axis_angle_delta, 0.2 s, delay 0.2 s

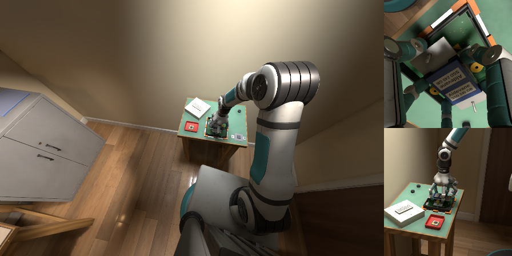R 513 183 60, 1 1 -100, 99 13 1, 100, tips 0 -57 147, 37 -11 146, 37 47 147, -36 45 147, -36 -11 147. Camera 6 209 834, 48 16 -86, 31 -95 0

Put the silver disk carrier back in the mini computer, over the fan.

position: 0.0 0.0 0.1; gripper: 11.9; thumb: 0.0 -1.1 0.0; index: 1.5 -0.6 0.0; middle: 0.5 1.1 0.0; ring: -0.5 1.1 0.0; little: -1.5 -0.6 0.0
